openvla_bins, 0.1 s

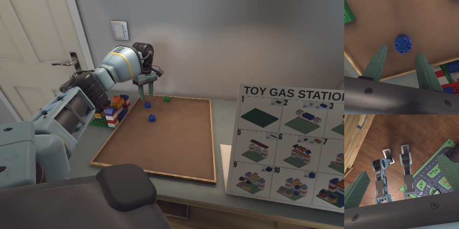R 249 241 81, 0 82 57, 60 45 -66, 110. L -126 -93 761, -1 83 56, -67 41 -62, 45. Base. Head 53 34. Camera 423, 0 -82 -57

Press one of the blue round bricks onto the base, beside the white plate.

128 128 128 128 128 128 255 128 128 128 128 128 128 105 128 128 128 128 128
